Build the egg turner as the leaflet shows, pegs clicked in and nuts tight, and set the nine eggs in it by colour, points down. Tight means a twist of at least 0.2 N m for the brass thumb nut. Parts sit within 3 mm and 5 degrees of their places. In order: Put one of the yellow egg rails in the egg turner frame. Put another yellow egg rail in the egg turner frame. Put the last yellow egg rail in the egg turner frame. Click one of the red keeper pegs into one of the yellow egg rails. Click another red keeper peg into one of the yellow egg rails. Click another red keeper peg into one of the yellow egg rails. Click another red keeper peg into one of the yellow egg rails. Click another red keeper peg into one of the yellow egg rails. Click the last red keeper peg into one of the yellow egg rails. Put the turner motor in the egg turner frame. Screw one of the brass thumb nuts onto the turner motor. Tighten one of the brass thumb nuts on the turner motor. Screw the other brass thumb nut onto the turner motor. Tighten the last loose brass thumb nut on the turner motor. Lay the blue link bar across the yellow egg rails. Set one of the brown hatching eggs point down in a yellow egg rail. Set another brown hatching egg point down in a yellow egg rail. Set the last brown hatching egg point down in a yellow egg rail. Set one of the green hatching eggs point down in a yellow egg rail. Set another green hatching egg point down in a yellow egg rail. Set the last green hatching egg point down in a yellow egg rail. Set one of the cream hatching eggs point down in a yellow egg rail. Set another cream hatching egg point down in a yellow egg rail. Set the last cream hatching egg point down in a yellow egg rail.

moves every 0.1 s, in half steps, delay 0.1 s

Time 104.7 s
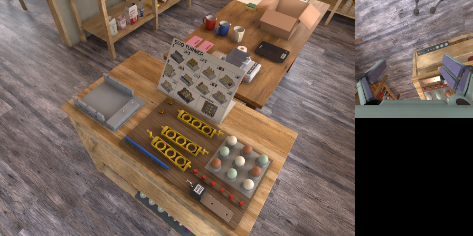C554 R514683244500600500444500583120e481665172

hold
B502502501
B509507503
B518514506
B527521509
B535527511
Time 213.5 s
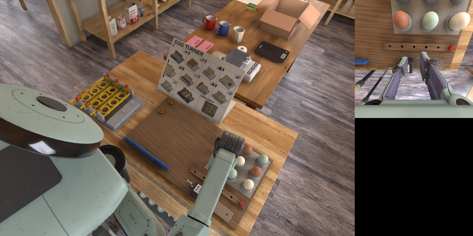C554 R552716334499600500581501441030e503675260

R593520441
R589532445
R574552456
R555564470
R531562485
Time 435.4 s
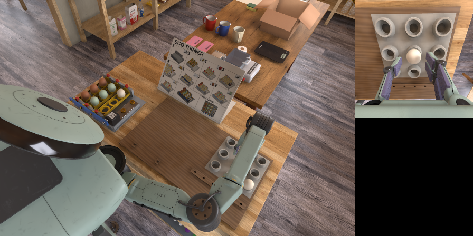C554 R583724362500600500579500438057e529681291

R499544498
R499548498501502502500
R499538498
R502520499500500500500
hold
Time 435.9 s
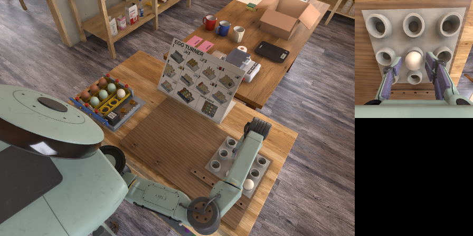C554 R583733362500600500578501438057e530685290

hold
R500500500500500500482
hold
hold
hold
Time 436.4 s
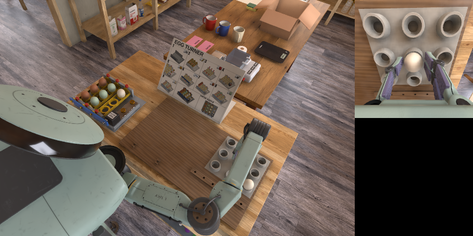C554 R583734362500600500578500438048e530685290

hold
hold
hold
R499500498500500500497
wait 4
R502480499
R497456500
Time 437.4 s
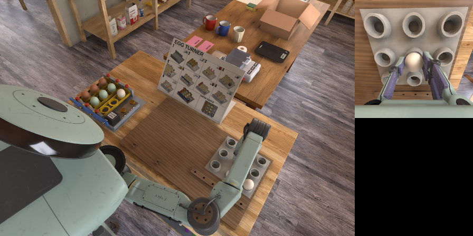C554 R583734362500600501579501438041e530685289

R484426509
R467410519
R442422533
R420444543
R409468552
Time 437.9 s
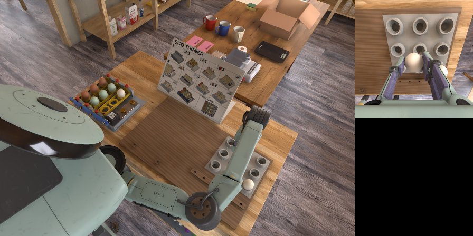C554 R576717365500600500578500438041e528676291

R401482555
R400494556500498500500
R398498557
R400500556
R397500556500498503500
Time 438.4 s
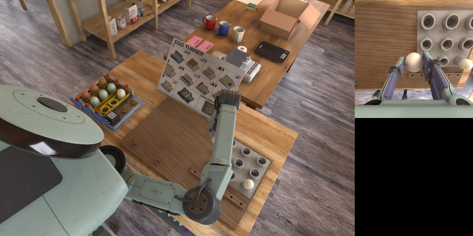C554 R552712379501600500579499439041e527670294

R400500556
R400500556
R398500557
R400500556501498502500e518502559
R400500556e526516570
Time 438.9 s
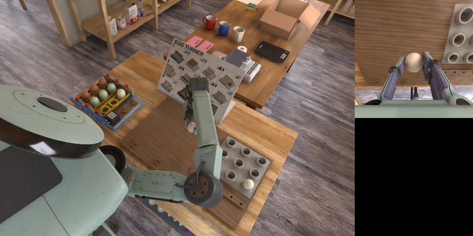C554 R525712393501600499579499439041e528664304

R400502556e521510576
R401500555e517510584
R400500556e511504589
R400500556501498502500e501494593
R401500555e497502601
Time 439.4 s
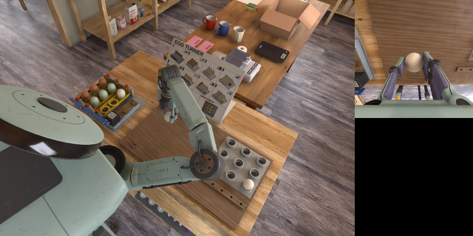C554 R499712408500600500580500440041e533666326

R399500554e490502604
R401500555e480494601
R401498555501498502500e476506609
R398500557e469508610
R401502555e458500602
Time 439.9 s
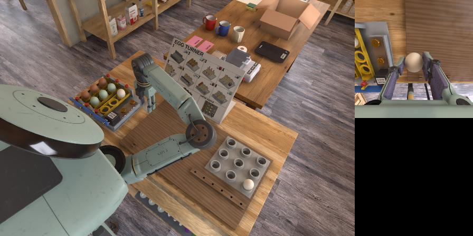C554 R473712422500600500581500441041e529665353

R401500555e452510607
R399500554502498499500e445512605
R398504557e436504596
R400510556
R405518552
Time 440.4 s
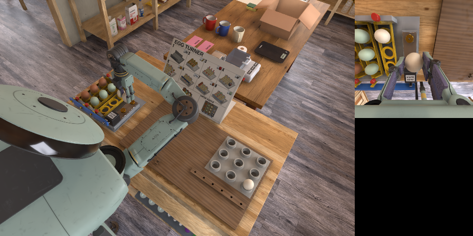C554 R447712436500600499582499442041e515667380

R417536546
R437550536
R465554520
R487546509
R498528501
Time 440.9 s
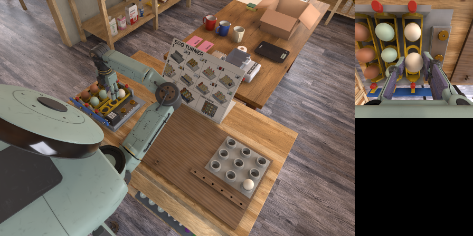C554 R428722447501600500582499442041e501669395

hold
hold
hold
hold
hold
hold
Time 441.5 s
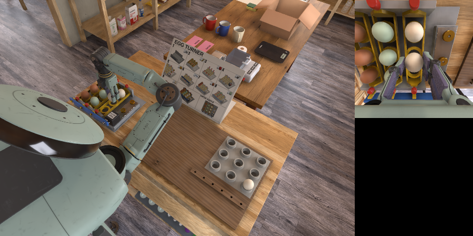C554 R428725447500600500582500442041e502670395

R501516502
R501532502
R500536500
R500526500
R500514500
R500508500
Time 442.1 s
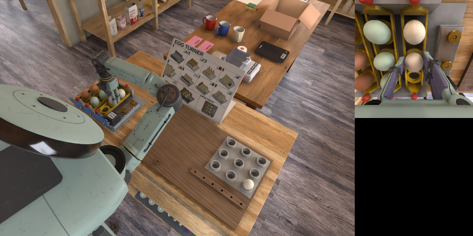C554 R428732447500600500582500442041e502673396

hold
R500502500500500500509
hold
hold
hold
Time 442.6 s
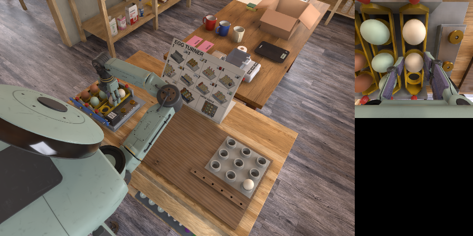C554 R428733447500600500582500442049e503673396

R500500500
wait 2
R500472500
R505444496
R526428481
R551434465500500500507e540478453
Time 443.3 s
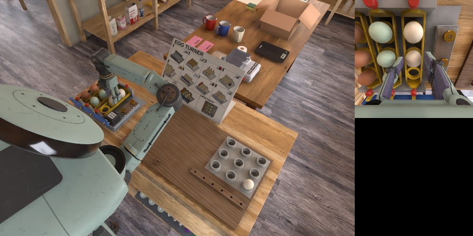C554 R428725446500600500582500442050e502671395

R575452450e561492438
R585472440498500501500e570500426
R592488435
R595496433
R595500433
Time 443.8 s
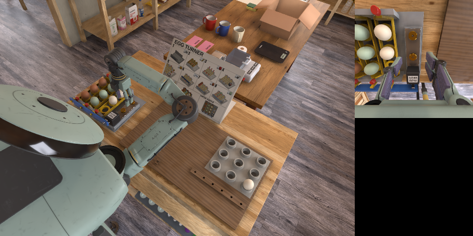C554 R449716432499600501582501442057e517668379

R595502433
R596502432499502498500e556526400
R593502434
R593502434
R595502433e528514386
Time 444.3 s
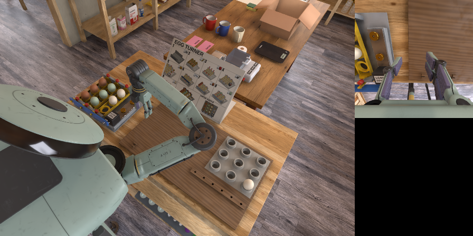C554 R473716415500600501581501441057e532673353

R592500435497502500500e516500379
R595500433e509504380
R594500436e497498381
R593502437e490502388
R592500435e481496390
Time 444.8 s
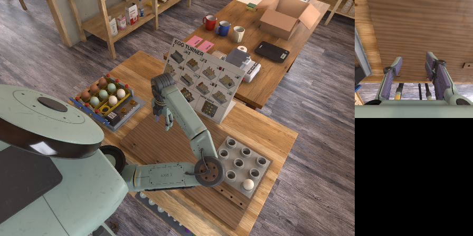C554 R497716398500600501581501441057e536676322

R592500435500502500500e474496397
R595500433e472502404
R595500433e465496412
R592500435e467498425
R593500434499502498500e470504435
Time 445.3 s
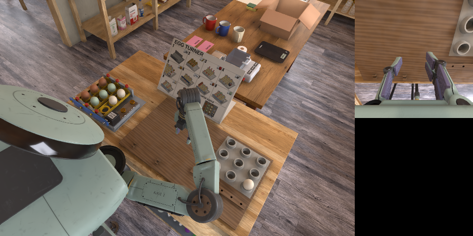C554 R521716381499600501580501440057e530676295

R592500435e466492443
R594500436e466490450
R590498437
R592500435
R594502436499502498500e478492474
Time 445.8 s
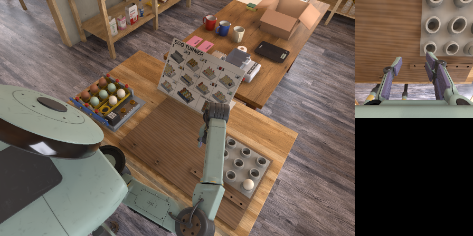C554 R545716365499600501580501439057e522676281

R594500436e479480481
R592498435
R591502438
R593506437
R591510438
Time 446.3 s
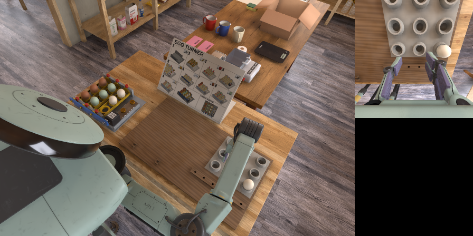C554 R570716348499600501579501439057e519676276

R585516443499502498500
R573524451
R548534470
R525538487
R507526500
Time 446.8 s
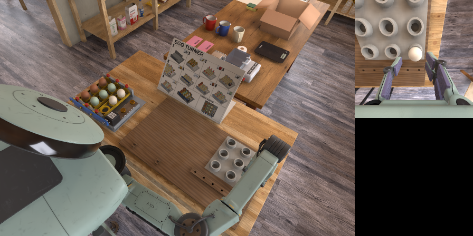C554 R587722335499600500579501438057e521680277

hold
hold
hold
hold
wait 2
R500522500
